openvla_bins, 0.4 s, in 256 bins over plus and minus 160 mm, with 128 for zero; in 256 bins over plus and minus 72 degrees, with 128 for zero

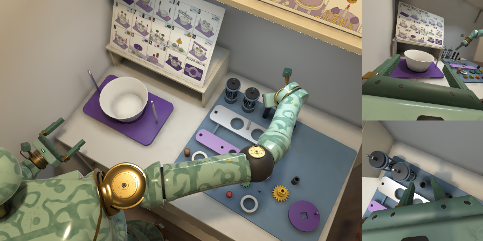R 329 -74 1204, -2 -3 100, 99 -13 1, 42. L -384 40 1164, 69 -67 25, 72 62 -33, 110. Base. Camera 2025, -4 -44 -90

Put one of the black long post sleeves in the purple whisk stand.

128 127 128 128 128 128 96 128 128 128 128 128 128 255 128 128 128
